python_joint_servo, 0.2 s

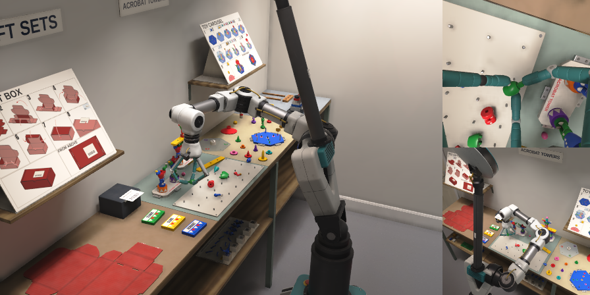R joints 123 15 -92 88 -78 89 -90, 572 88 40, 3 4 -100, 95 -30 1, 21, tips 0 -16 167, 15 8 167, -16 9 167. Torso joints 127. Camera -229 1682 1002, 35 -84 -40, -92 -39 0
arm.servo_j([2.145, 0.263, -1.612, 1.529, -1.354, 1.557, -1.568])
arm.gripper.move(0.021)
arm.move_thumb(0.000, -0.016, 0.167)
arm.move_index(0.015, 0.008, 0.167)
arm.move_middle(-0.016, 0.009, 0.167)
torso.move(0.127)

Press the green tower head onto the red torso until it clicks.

arm.servo_j([2.229, 0.299, -1.633, 1.656, -1.478, 1.506, -1.368])
arm.gripper.move(0.005)
arm.move_thumb(0.000, -0.014, 0.166)
arm.move_index(0.012, 0.007, 0.166)
arm.move_middle(-0.011, 0.006, 0.165)
